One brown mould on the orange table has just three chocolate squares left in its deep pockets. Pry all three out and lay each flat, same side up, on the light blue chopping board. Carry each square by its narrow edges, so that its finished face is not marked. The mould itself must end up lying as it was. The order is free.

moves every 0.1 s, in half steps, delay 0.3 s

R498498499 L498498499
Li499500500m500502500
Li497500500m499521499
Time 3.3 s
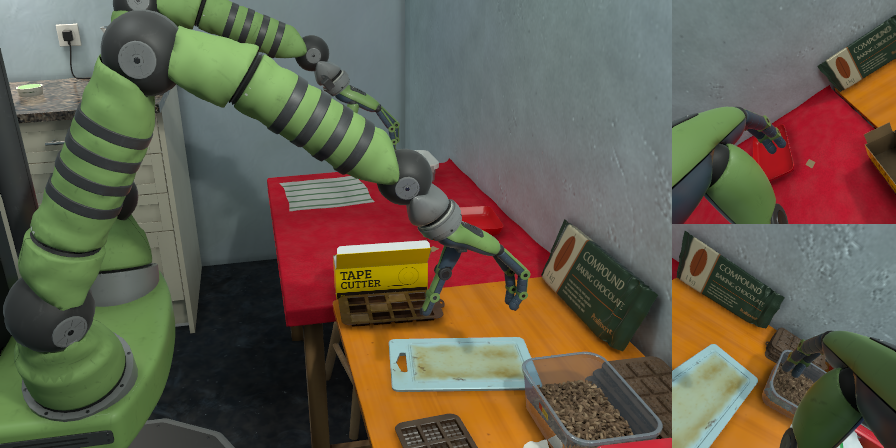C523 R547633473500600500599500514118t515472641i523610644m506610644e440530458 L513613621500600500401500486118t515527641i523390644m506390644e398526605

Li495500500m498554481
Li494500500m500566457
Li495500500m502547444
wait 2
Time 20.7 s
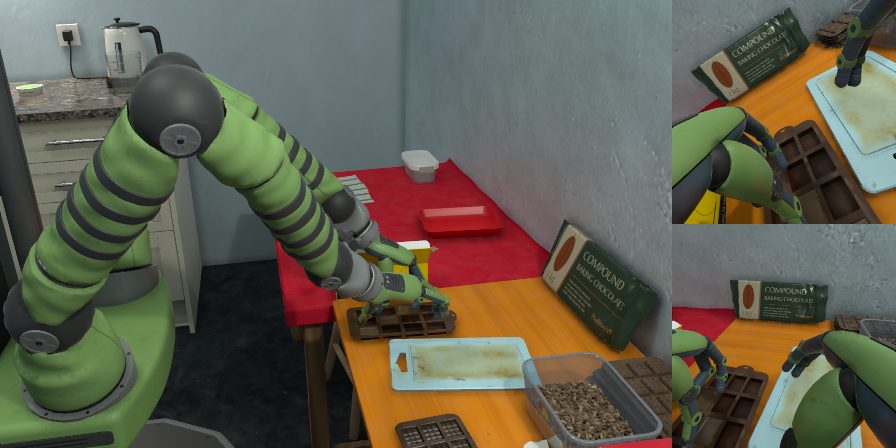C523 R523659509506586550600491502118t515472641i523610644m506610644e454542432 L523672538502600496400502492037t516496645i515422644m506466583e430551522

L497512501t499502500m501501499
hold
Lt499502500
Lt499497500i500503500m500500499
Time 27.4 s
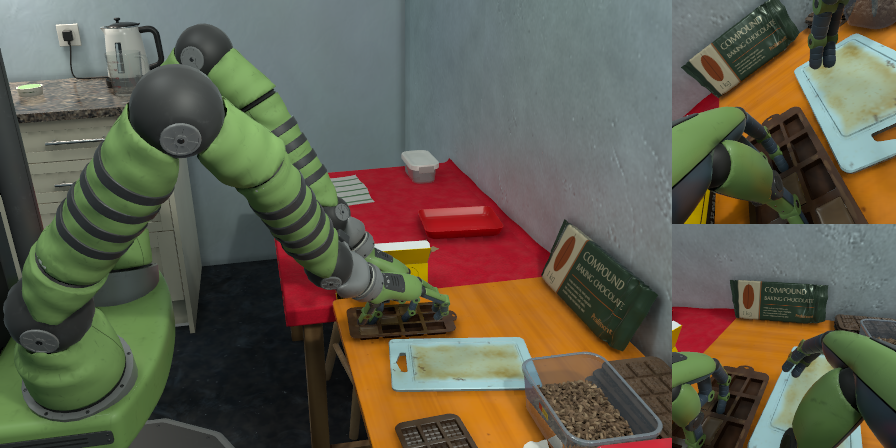C523 R523659509506586550600491502118t515472641i523610644m506610644e454542432 L520676536500600500400500493035t515494646i515425644m507464567e440544550

R579506538503500499500 L498462506498500499500t500497500i500505500m500503514
R597508548 L499474513495500496500t500491501i500511500
R601508548 L501488522491498492500t500489501i500513500
R601508550 L505496528488498486500t499489500i500513499
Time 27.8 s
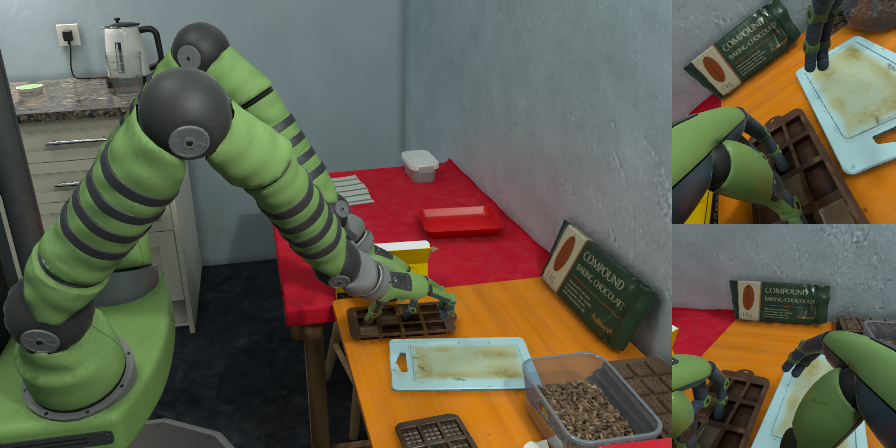C523 R529660512506586550600491503118t515472641i523610644m506610644e456544434 L520674536500600500400500493036t515495646i515424644m507464567e439543550

R588508553 L508492527487498486500t499490500i500506500m500501503
R557516559503502499500 L506496527487500486500t498490500i500504500
R529520569 L506498527487500486500t498498500i500504499m500501501
R514524574 L504500526487500486500i500502500m500501502e516522596
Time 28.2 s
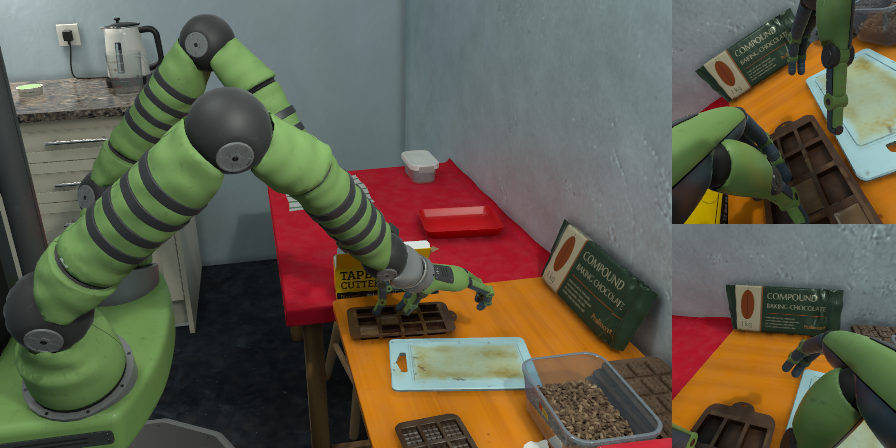C523 R548662521506586551600491503118t515472641i523610644m506610644e466551442 L521672540506600495400505492017t517484647i515440644m506465579e439541563

R511522576 L504498521488500488500t499496499e513522582
R510524574 L503498514t499496499e507514551
R507520564 Lt499495500e505506519
R506512537 L498498499498500499500i500503499m500501500
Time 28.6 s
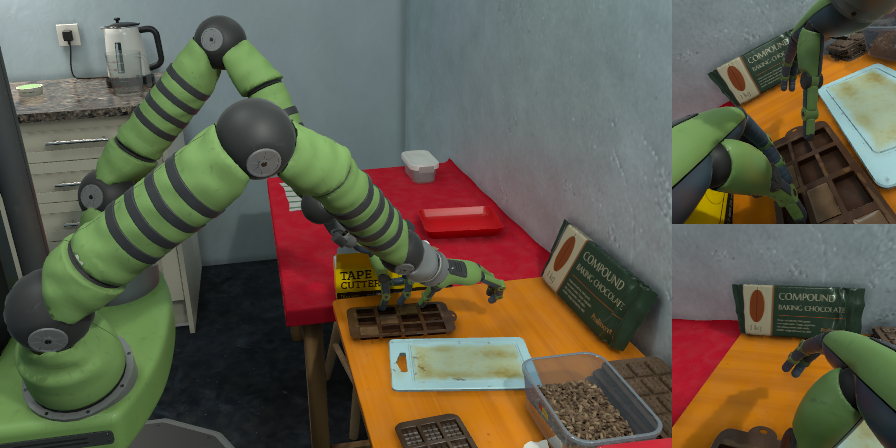C523 R554666534506585552600492502118t515472641i523610644m506610644e472557454 L523671544515598487401514491012t516482647i515443644m506465579e442544581

Lt498498500i500501500m500501501
Lt499498499
Lt499499499
hold
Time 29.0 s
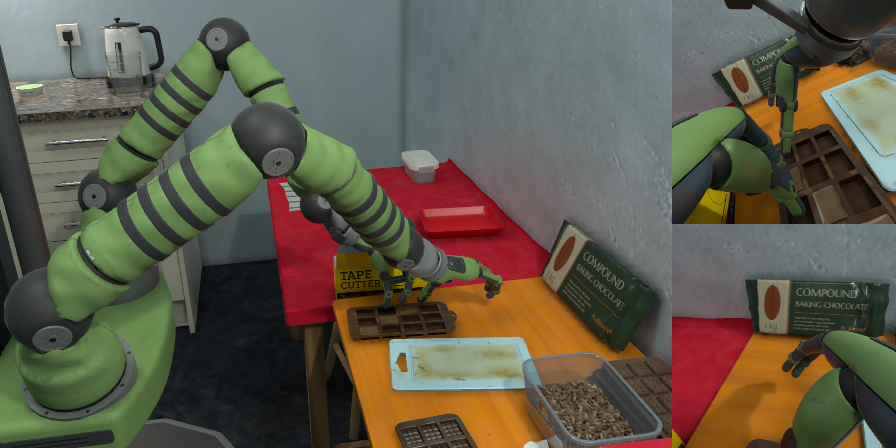C523 R555669544507585552600491502118t515472641i523610644m506610644e474561465 L524671545517597484402515490007t516477647i515444644m506466580e443545587

Lm500500502
hold
hold
Lm500501501
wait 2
R497504501 L500512500t499502499
R497510503 L500522500500502500500
R498516506 L500524500e521526518
R498516506 L500516500e516520520
